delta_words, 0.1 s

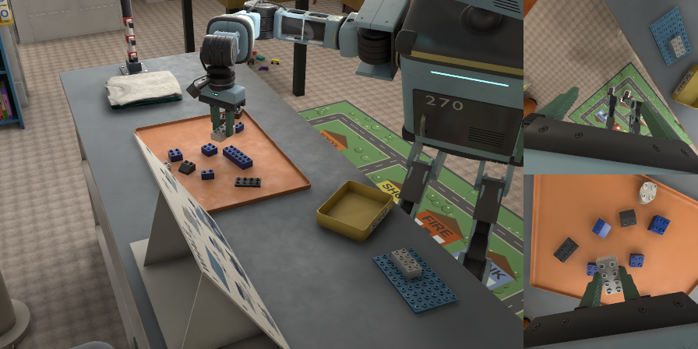R -98 676 1242, 0 100 0, -84 0 55, 30. L 541 545 874, 0 100 0, -89 0 46, 110. Base. Camera 780, 0 55 84, 100 0 0

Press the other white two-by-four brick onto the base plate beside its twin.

R right 41 near 47 ccw 5 close 30 L right 0 B500500500
